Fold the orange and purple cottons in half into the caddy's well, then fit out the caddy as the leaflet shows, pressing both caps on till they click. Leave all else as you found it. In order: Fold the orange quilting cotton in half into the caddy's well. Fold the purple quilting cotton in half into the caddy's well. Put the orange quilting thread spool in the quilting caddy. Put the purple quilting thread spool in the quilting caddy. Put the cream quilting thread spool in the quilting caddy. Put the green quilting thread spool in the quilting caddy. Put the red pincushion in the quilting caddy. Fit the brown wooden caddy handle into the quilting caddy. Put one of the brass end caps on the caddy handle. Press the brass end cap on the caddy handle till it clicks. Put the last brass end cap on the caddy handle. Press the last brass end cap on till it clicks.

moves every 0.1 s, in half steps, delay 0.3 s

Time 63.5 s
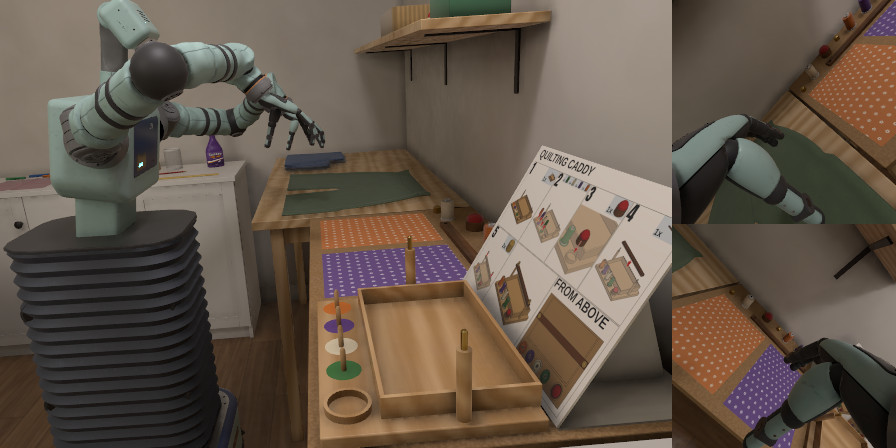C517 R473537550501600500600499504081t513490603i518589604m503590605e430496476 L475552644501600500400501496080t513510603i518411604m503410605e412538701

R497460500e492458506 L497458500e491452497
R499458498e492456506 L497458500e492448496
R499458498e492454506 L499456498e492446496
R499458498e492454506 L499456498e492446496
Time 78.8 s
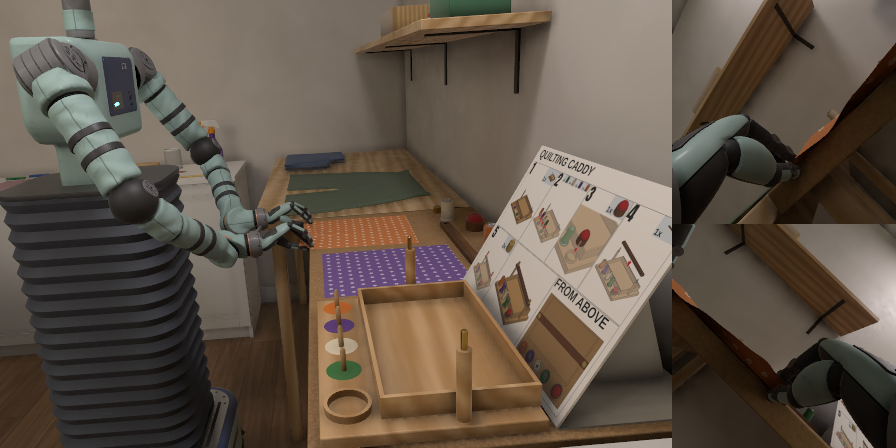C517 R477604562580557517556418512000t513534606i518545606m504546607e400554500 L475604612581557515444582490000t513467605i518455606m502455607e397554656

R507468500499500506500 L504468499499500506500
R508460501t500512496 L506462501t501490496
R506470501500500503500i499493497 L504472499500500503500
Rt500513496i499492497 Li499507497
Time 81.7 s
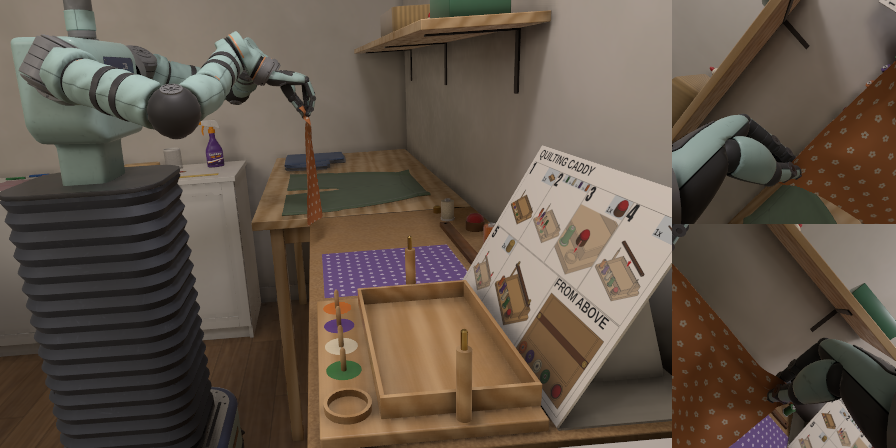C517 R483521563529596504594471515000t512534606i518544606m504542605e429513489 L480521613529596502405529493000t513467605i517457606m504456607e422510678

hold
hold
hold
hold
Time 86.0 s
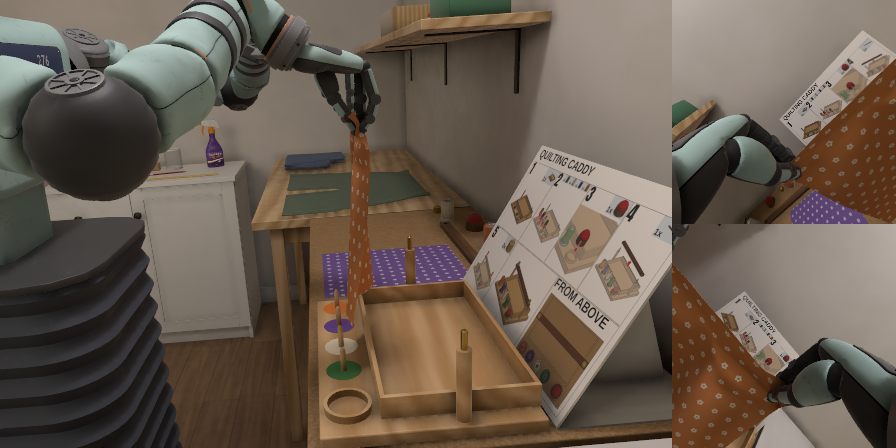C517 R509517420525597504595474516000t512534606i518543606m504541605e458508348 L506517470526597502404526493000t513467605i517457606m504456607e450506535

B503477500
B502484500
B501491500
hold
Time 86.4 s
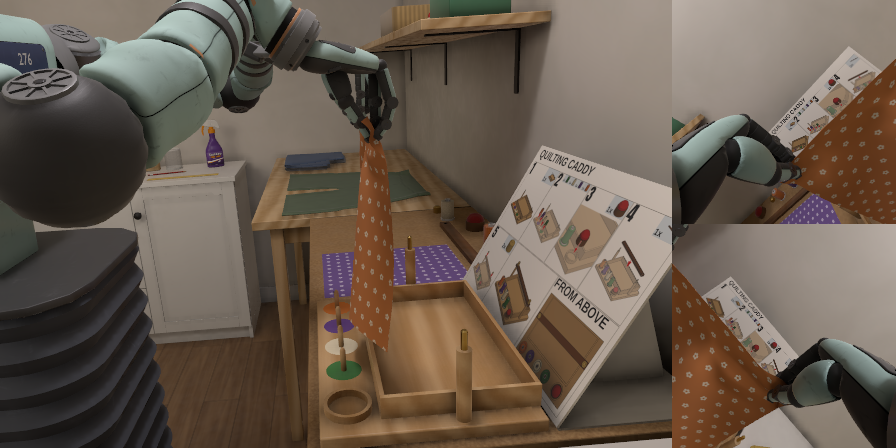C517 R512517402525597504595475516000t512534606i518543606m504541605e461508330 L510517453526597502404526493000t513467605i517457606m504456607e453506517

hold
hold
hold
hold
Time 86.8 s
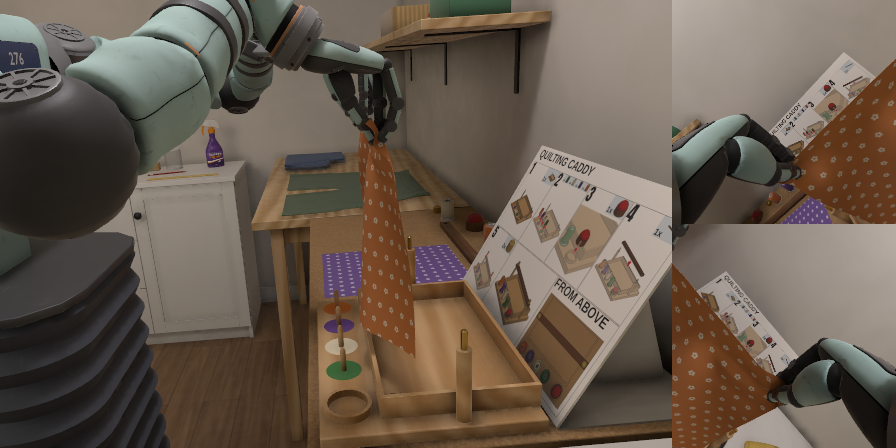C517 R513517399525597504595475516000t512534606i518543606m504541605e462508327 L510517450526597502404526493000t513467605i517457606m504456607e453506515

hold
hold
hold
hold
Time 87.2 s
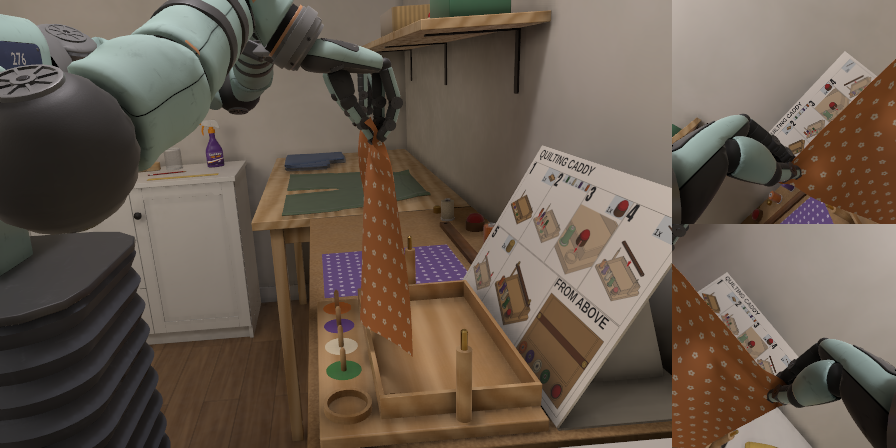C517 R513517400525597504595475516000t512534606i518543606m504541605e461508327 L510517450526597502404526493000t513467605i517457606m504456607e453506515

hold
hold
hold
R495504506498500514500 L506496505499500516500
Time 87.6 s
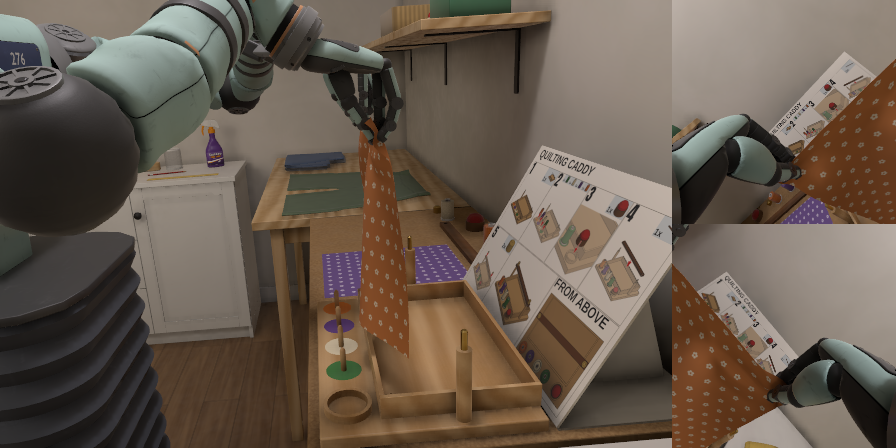C517 R513517400525597504595475516000t512534606i518543606m504541605e461508327 L510517450526597502404526493000t513467605i517457606m504456607e453506515

R492512510495500528500 L516496513498498528500
R494520512495498528500 L518502515498498528500
R497526509497498519500 L514512510498500521500
R509530506498500511500 L518522505499500513500
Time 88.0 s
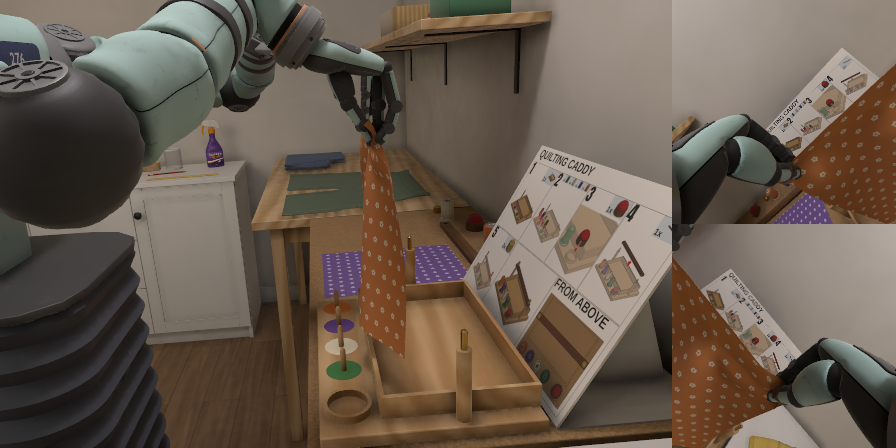C517 R512518401518598503597482516000t512534606i518543606m504541605e462507328 L511517451518598502402518493000t513467605i517457606m504456607e454505514

R521530502499500506500 L524530503499500506500
R529530499 L530532501
R534528500 L536528502
R537528501 L537526501500500497500t500491497
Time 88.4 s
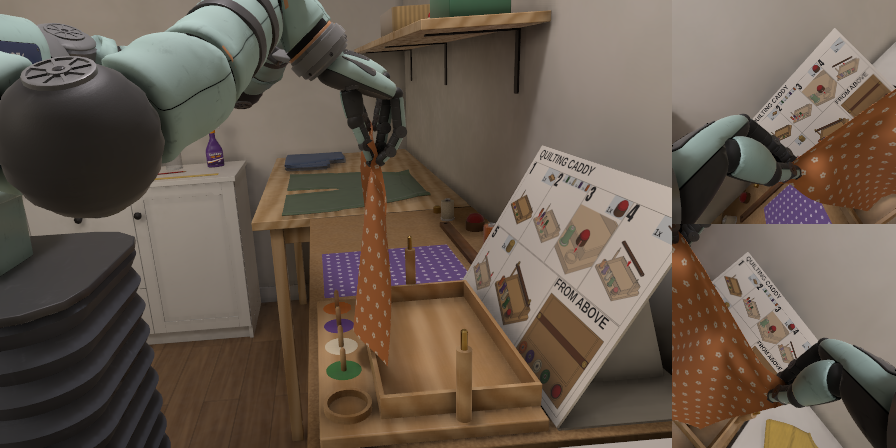C517 R514526403504600500598496517000t512534606i518543606m504541605e464508333 L516522453504600500400504492000t513467605i517457606m504456607e455504512

R537528501500500497500t501510497i500492497m500497499 L536528502t500490497i500507498
R538528503501500494500t501512496i499491497 L536530502501500494500t501489496i500508497m500506497
R538530503503500493500t501513496 L536530502500500493500t501488496
R540534501503500491500t501514495i498490496m500497498 L533532502500500490500t501486496i499508497m500507497
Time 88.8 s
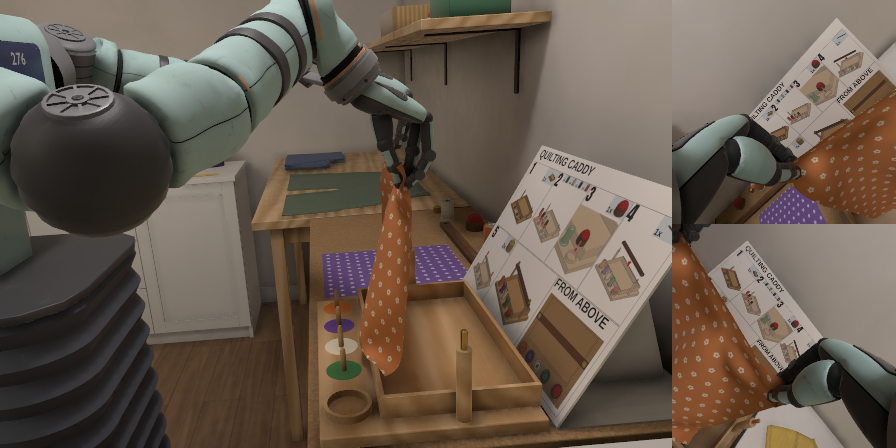C517 R523533403504600500598496517000t513534606i518543606m504541605e464512335 L525529453504600500400504492000t513467605i518457606m504456607e456508508

R540538501502500489500t501515495i499489496m500496498 L530536501501500487500t501485495i498509497
R540538501501500487500 L531538503501500487500
R541538503502500486500 L533538502501500487500t501485494m501508496
R543540502504502488500 L536540502502500489500
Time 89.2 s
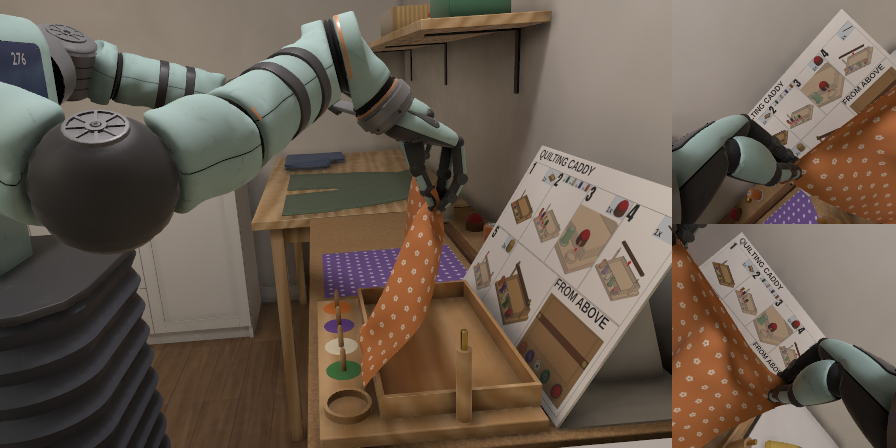C517 R532541403510599502598490517000t512535605i517544606m503541605e463516338 L533537454510599501401510492000t513467606i518458605m503456607e456513506

R544542501502500489500 L537544501500500490500
R546544500500500490500 L537544501500500490500
R546546502501500492500 L538544503500500490500
R543546502503500491500 L538548503500500490500
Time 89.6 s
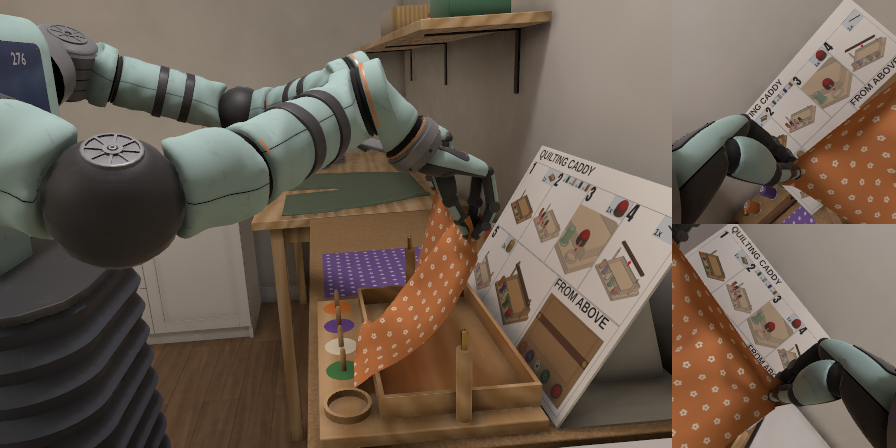C517 R543550404518598503597482517000t512535605i518543606m503540605e463519342 L542547454518598502402518492000t513467605i517458605m503457607e456517502

R536546502503500491500 L530548501500500490500
R504546499503500491500 L497546500500500490500
R472542498501500492500 L464542498500500493500t501484495
R452536497501500492500t501513496i499491497m501497499 L444536497500500493500t501488496i500507497m501505497
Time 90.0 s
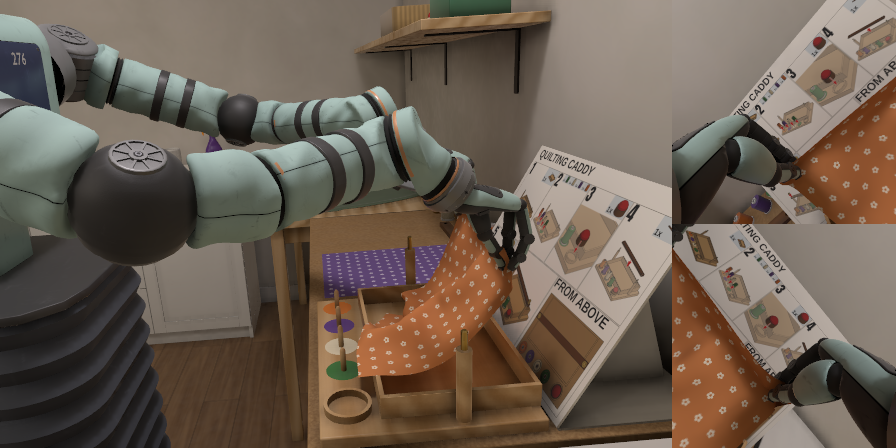C517 R552560404523597504596477516000t512535606i518543606m503540605e463520348 L550557455524597502403524493000t513467605i517458605m503457606e456519498

R444530497501500492500t501510497i499493497m501498499 L439532496500498493500t500491497i500505498m501504498e468536527
R446530496501500494500t501509497m501499499 L442534497501498494500t500490497m501505498
R452534497502500496500t501510497m500498499e475530478 L447538498500500497500t500491497
R457536498502500496500t501509497i499494498 L452540497500500497500
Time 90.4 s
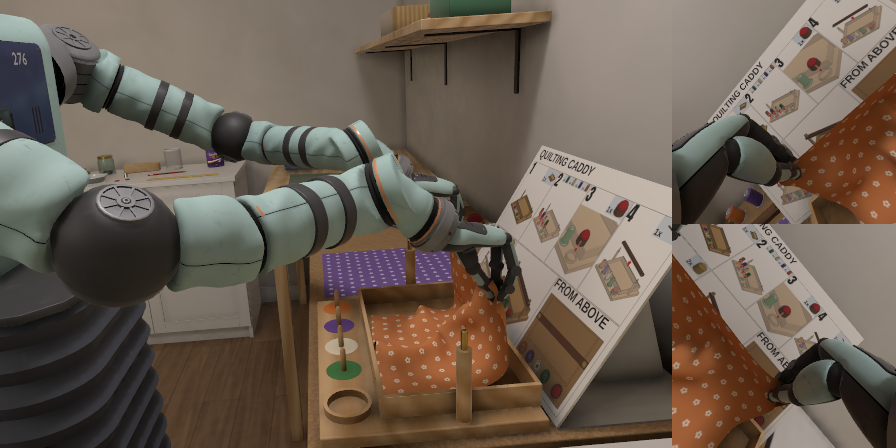C517 R546570404529596505594471516000t512534606i518543606m503540605e459528346 L542566454529596502405529492000t513467605i517458605m503457607e452527500

R459536497500500497500 L454540498500500497500
R463534496500500497500 L459536497500500497500
R469528497500500497500 L464532498500500497500
R480514499 L477518499
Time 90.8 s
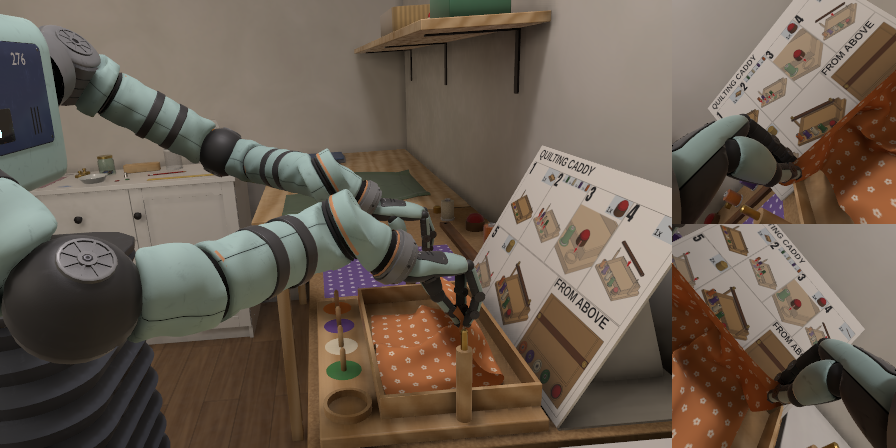C517 R536578403532594506593467516000t512534606i518542605m503540605e453536341 L531575454532595503406532492000t513468605i517458605m503457607e444534505

R492504499
hold
hold
hold
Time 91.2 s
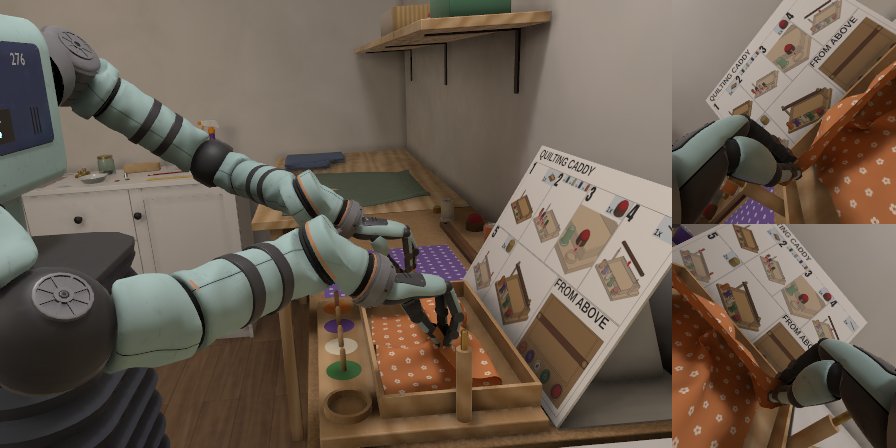C517 R531583403534594506593466516000t512534606i518542606m503540605e448541339 L525581453534594503406534492000t513468605i517458605m503457607e439540506

L497496500
hold
hold
hold
R489506498 L489508498
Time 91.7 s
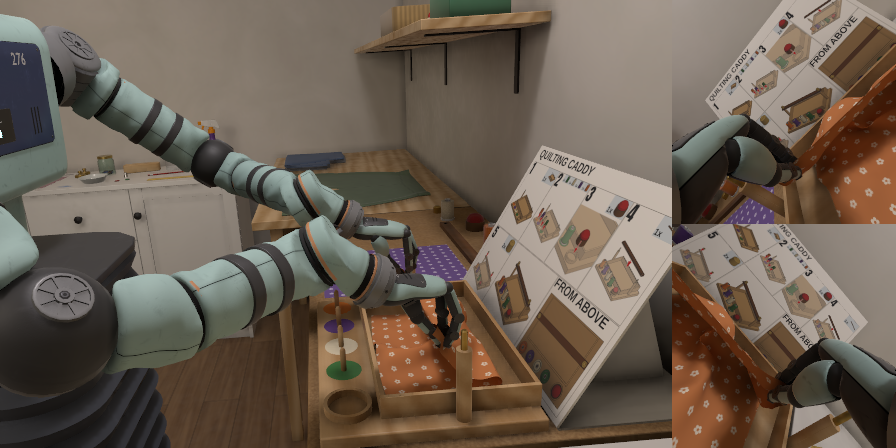C517 R531583403534594506593466516000t512534606i518542606m503540605e448541339 L526581453534594503406534492000t513468605i517458605m503457607e439540506

R476516497500500503500 L479520495500500503500
R469522495 L474524494499500506500e493506500
R469522495500500503500 L472524495500500507500
R469522495498500504500 L473526497500500507500
R469522495498500504500 L475526496499500506500
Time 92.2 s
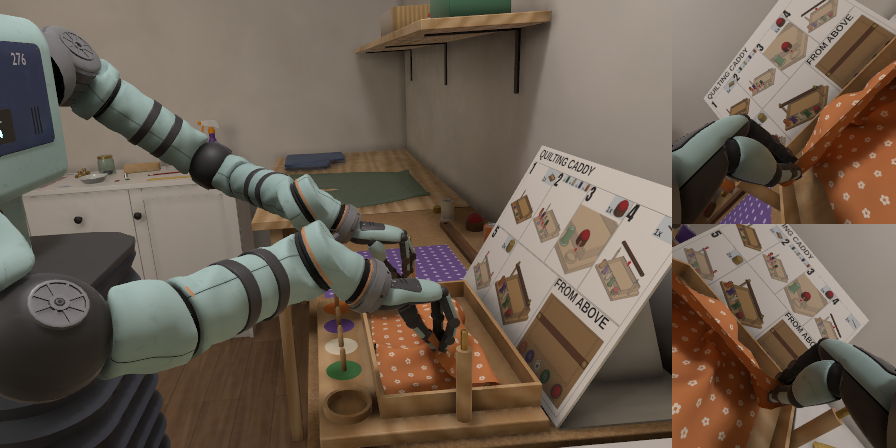C517 R529585403533594506593467516000t512534606i518542606m503540605e446542338 L524584453533594503406533492000t513468605i517458605m503457607e438541506

R472522495e490508492 L475524496499500506500
R476518497500500503500m500499500 L478520496499500506500i500505498
R484510499t501504498i500499499m500503500 L486510498t500495498i500501499m500500498
Rt501495499i500509501m500511500 L494502499t500503499i500492501m500492499
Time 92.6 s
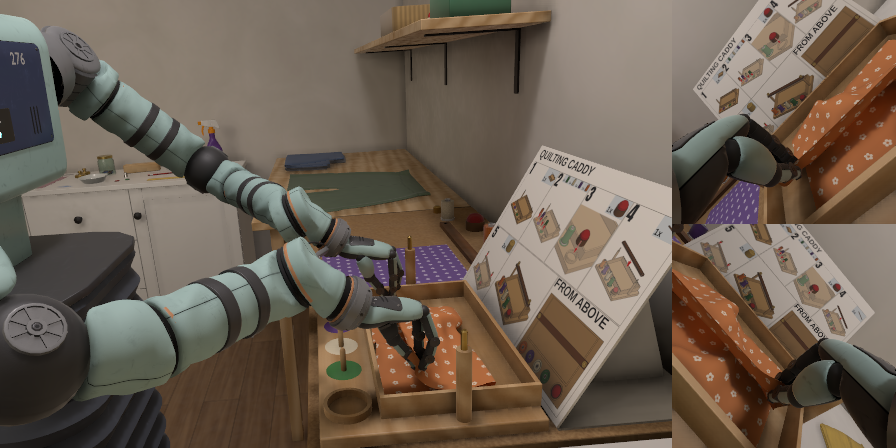C517 R521591401530595505594469516000t512534606i518542606m503540605e442546336 L517591452528596502404528492000t513468605i517458605m503457607e435544506

R497496500t501490499i500512500m500513500 Lt499509499i500485501m500487500
Rt501489499i500516500m500513500 Lt500511500i500487500m500488500
Ri500512499 Lt500508500i500492499
Rt500496500i500505499 Li500498499m500498499
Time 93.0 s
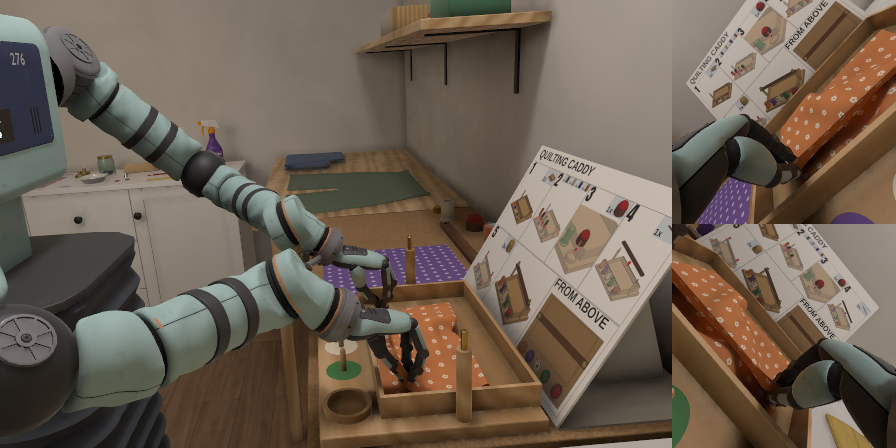C517 R519594401529596505594471516000t512533605i518543606m503543605e441546336 L515593451526597502404526492000t513468605i518456605m503455606e434545506

Lt500502500
R497494500t500498500i500501499m500502500 L497494500t500503500i500499500m500499500
R494482499i500502500 L493482500t500505500i500498500m500498500
R490470500t500498500m500503500 L488470501t500505500m500497500
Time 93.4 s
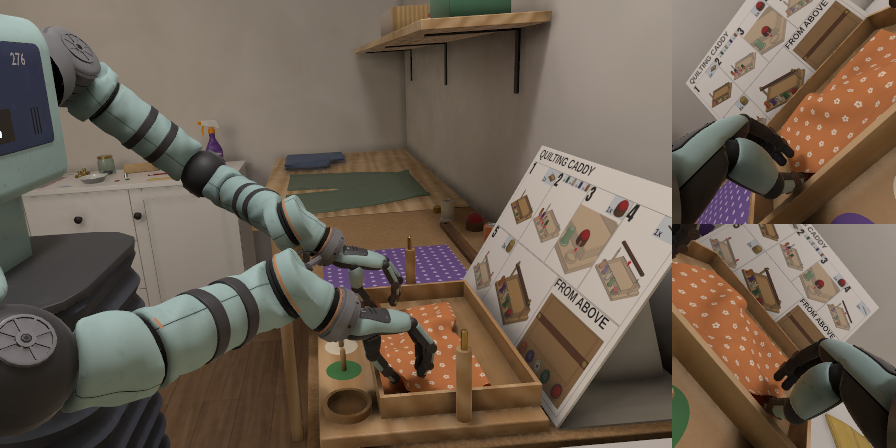C517 R519594401529596504594471516022t513522604i518557605m503556605e441546335 L515593452526597502404526492019t513476604i518444605m503444605e434544506

R486460500t500497500i500503500m500504500 L484460499t500505500i500496500m500496500
R482456498t500497500 L483456497t500502500i500497500e502490513
R479452498t500495500i500505500m501505500 L482452498t500504500i500495500m500495500
R478450496t500497500i500503500m501502500 L479450495t500502500i500497500m500498500
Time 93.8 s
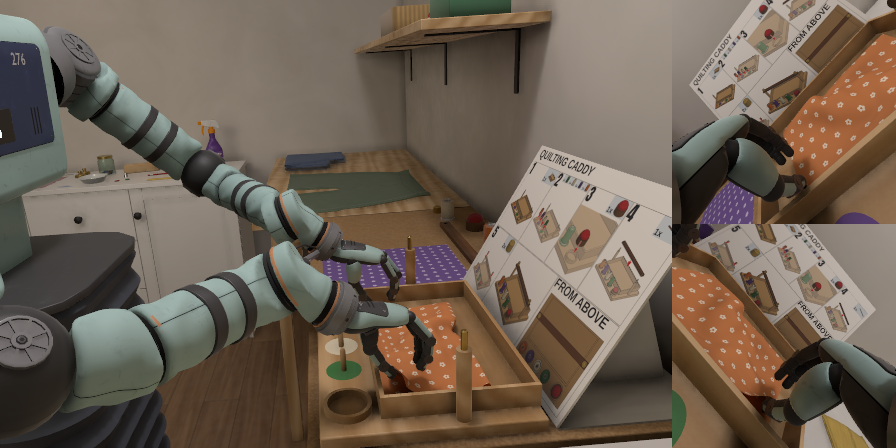C517 R518589401529596505594471516026t513521604i518559605m503558605e440546334 L514589452526597502404526492026t513480604i518442605m503442605e433544508

R476458490t500494500i500505500m500505500 L479458488500502500500t500506500i500494500m500495500
R475468486t500497500i500502500m500502500 L482468481t500502500i500498500m500498500
R477480482502500496500t500494500i500505500m500505500e489496474 L484478474500504497500t500506500i500494500m500494500
R478488476501500494500t500498500i500502500m500502500 L485486469499506496500t500502500i500498500m500498500
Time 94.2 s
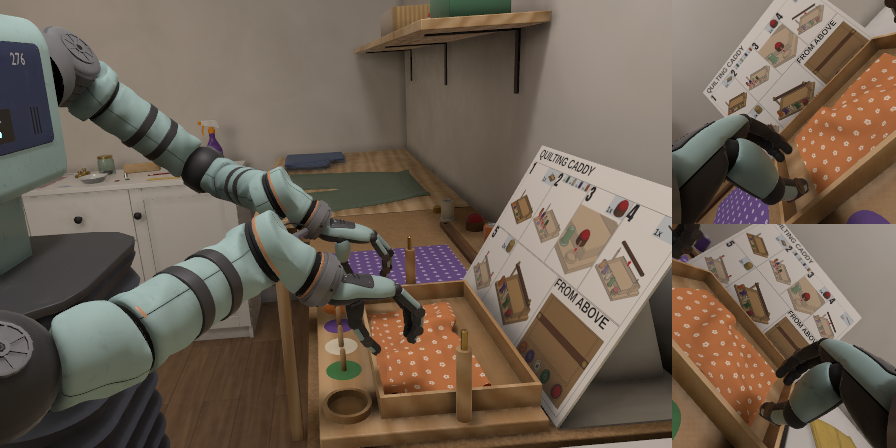C517 R514581401529596505594470516034t513517604i518563605m504563605e439545331 L510580451526597502404526492033t513483604i518438605m503438605e433543510

R478492472501500494500t500494500i500506500m500506500 L488494465499508496500t500507500i500493500m500493500
R478496472501500494500t500498500i500502500m500502500 L488498462501508494500t500502500i500499500m500498500
R477498470501500494500t500494500i500506500m500506500 L489498459501506494500t500507500i500494500m500493500e510504479
R477498467500502493500t500498500i500502500m500502500 L489498459499506496500t500502500i500499500m500499500
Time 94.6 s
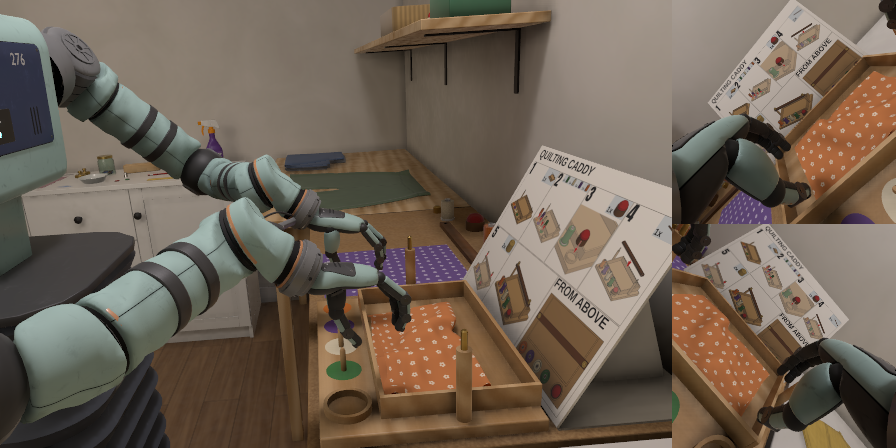C517 R509576397531595505593468516043t512512604i518567605m504567605e436545325 L507575446528596501404528495043t513488604i518433605m503433605e433544508

R477498467500502493500t500494500i500506500m500506500 L489498459499508496500t500507500i500493500m500494500
R478500469501500494500t500498500i500502500m500502500 L489500459500508497500t500502500i500498500m501498500
R477500470501500494500t500493500i500506500m500506500 L487500460500506497500t500507500i500493500m501493500
R479498473501500494500 L489498464499506496500t500506500i500494500m500494500
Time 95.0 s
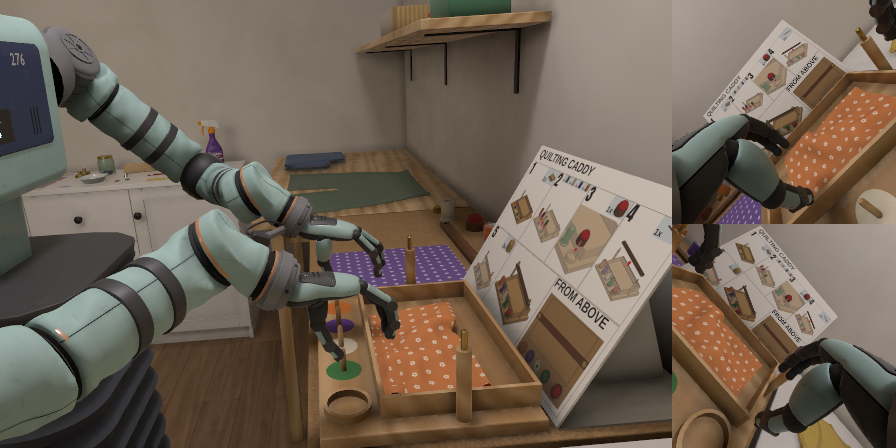C517 R504576390536593506592464515052t512507604i518572605m504572605e430545319 L505576437531595500405531500053t512493604i518428605m503427605e434546504

R486498483 L492498479i500495500
L497498495
hold
hold
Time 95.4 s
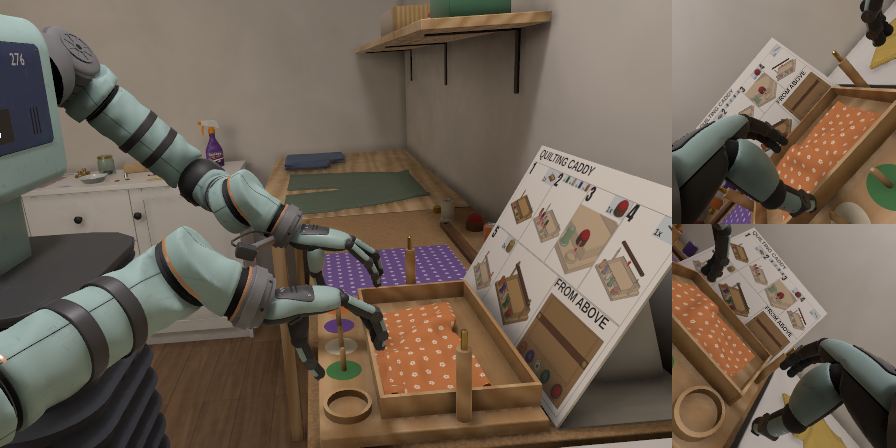C517 R500576383540591506590460515065t512501605i518578605m503578605e423544312 L503576427534594498406534505067t512501605i518420605m504421606e435548498

hold
hold
L498496501
hold
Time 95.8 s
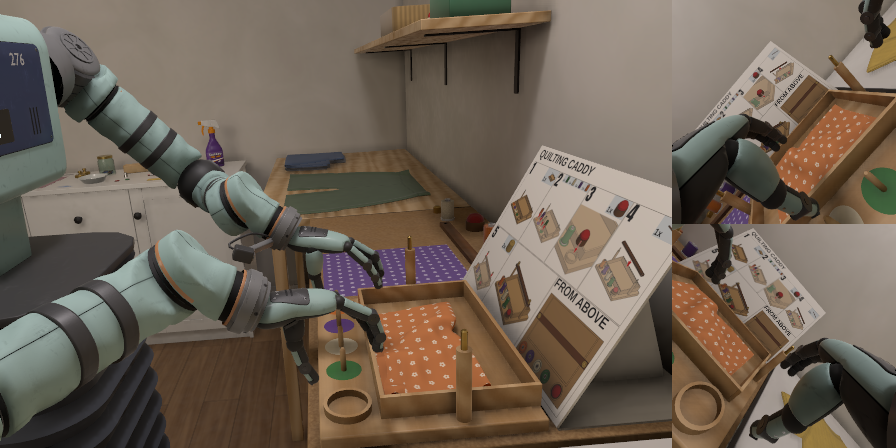C517 R499576382540591506590460515066t512500604i518578605m503579605e423544312 L503576427534594498406534505070t512502604i518419605m503420605e435548498

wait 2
B499502500
B498509500
B496519500
B493529500
B490538500
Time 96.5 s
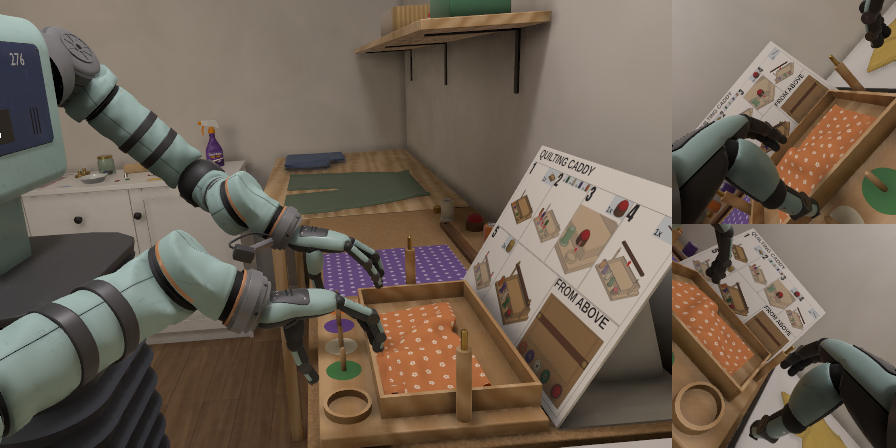C517 R499576383540591506590460515066t512500604i518578605m503579605e422544313 L503576428534594498406534505070t512502604i518419605m503420605e434548500

B489547500
B488553500
B486558500
B485562499
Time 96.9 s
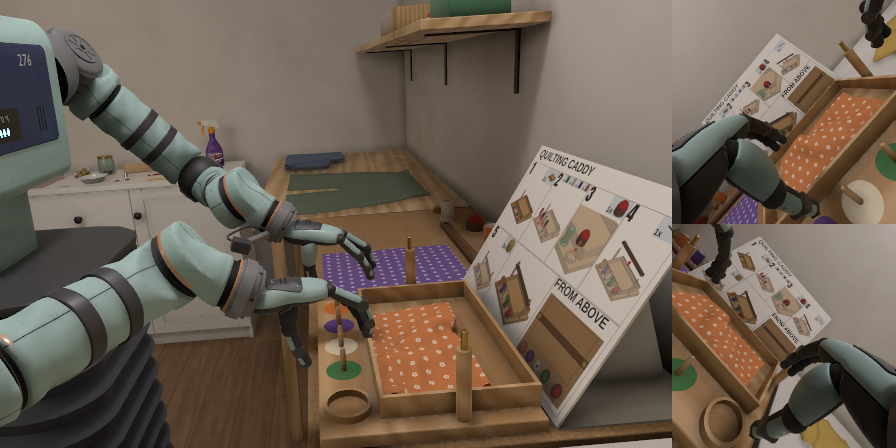C517 R496576394540592506590460515066t512500604i518578605m503579605e419545324 L499576439534594498406534505070t512502604i518419605m503420605e431548511

B484564499
R498496501 B484565500
B485564500
B485561500
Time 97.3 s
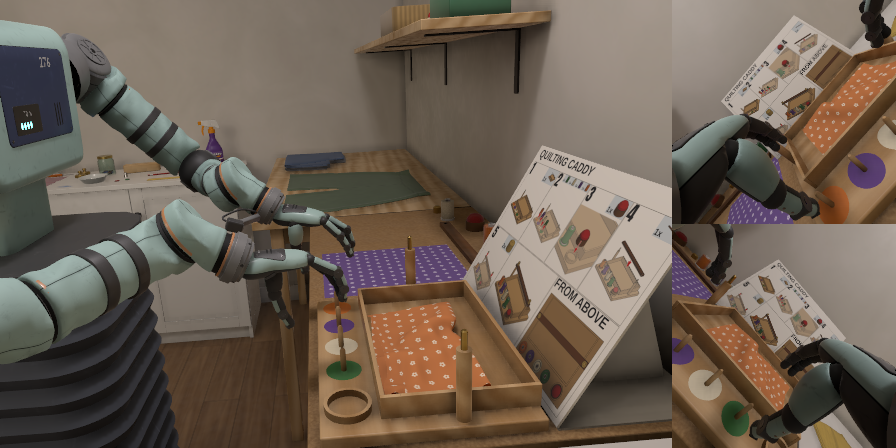C517 R489576419540591506590460515066t512500604i518578605m503579605e412544349 L492576464534594498406534505070t512502604i518419605m503420605e425548535

B486557500
B487552500
B489545500
B491537500
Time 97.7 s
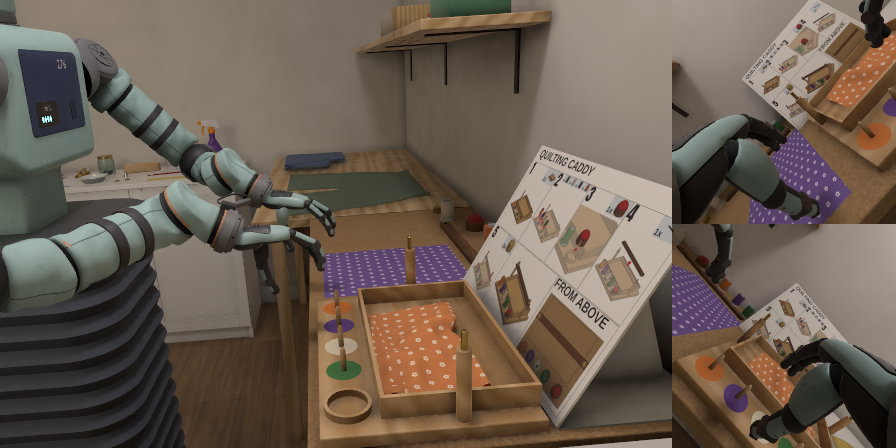C517 R480576451540591506590460515066t512500604i518578605m503579605e403544383 L483576496534594497406534505070t512502604i518419605m503420605e415548569

B494528500
B496518500
B498508500
hold
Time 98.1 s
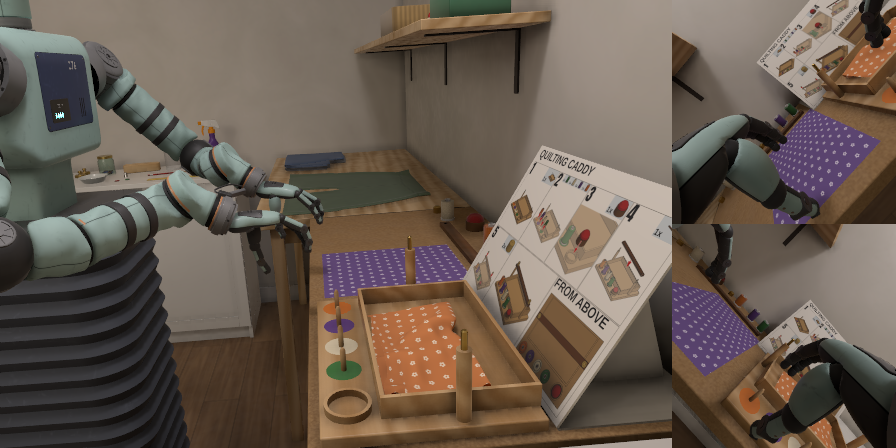C517 R475576468540591506590460515066t512500604i518578605m503579605e399544396 L478576513534594497406534505070t512502604i518419605m503420605e411548583

hold
hold
hold
hold
